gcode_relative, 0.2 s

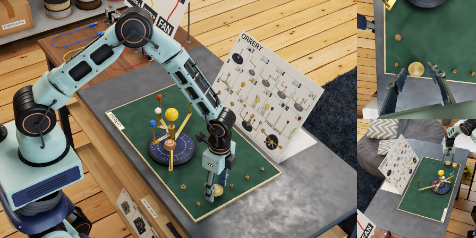R 453 -288 50, 0 -1 -100, 92 39 0, 64. Base. Camera -186 -1033 1242, 41 61 -68, 84 -55 1

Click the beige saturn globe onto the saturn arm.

G91 G1 X0.0 Y-0.2 Z-0.1 A0.0 B0.0 C0.0 S24.4
